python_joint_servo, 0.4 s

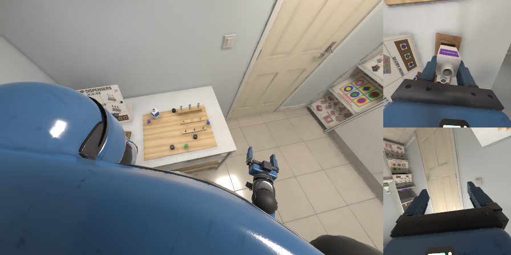R joints -3 -42 143 -1 -30 1, 392 -202 315, 94 4 -34, -4 100 0, 94. L joints 69 22 81 0 -104 42, 253 671 157, 1 -1 -100, -93 -36 0, 47. Torso joints 800. Base. Camera 90 27 908, 44 19 -88, 40 -92 0
right.servo_j([-0.050, -0.738, 2.490, -0.021, -0.531, 0.022])
right.gripper.move(0.094)
left.servo_j([1.211, 0.386, 1.420, 0.008, -1.813, 0.730])
left.gripper.move(0.047)
torso.move(0.800)
base.move(0.000, 0.000, 0.000)

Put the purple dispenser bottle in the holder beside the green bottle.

right.servo_j([-0.051, -0.739, 2.490, -0.024, -0.531, 0.025])
left.servo_j([1.215, 0.384, 1.362, 0.006, -1.750, 0.751])
left.gripper.move(0.038)
